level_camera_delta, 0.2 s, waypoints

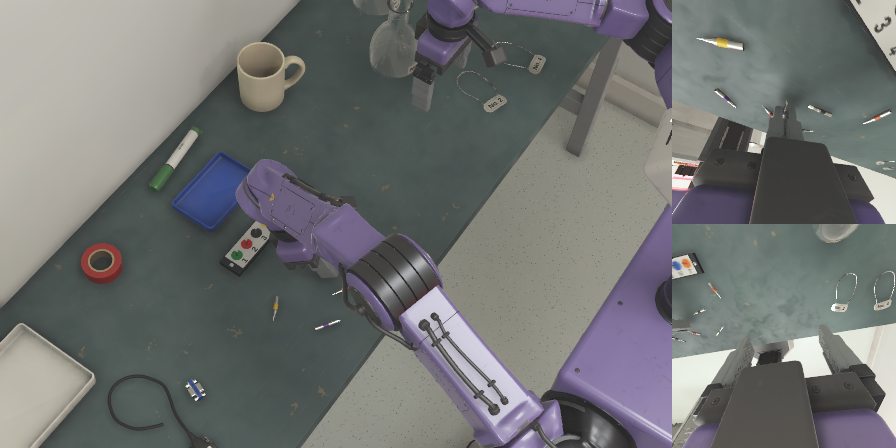R 198 1351 1080, 0 100 0, 57 0 82, 94. L 30 1516 841, 41 91 -6, 14 0 99, 6. Camera 1546, 2 86 52, 100 -3 0

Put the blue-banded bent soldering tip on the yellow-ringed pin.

R500500500 L504508497500480500494
